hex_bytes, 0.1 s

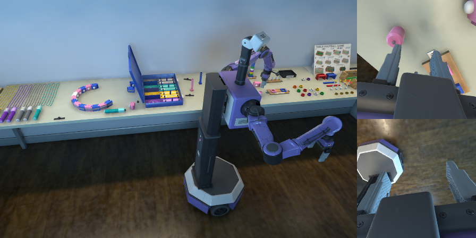R 789 984 931, 0 100 0, 17 0 -99, 94. L 796 1141 1895, 0 100 -1, 56 0 83, 50. Base. Camera 1234, 2 63 77, 100 -3 0

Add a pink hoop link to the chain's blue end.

8008008008008008000008AC92F8038018026AF78F800800800
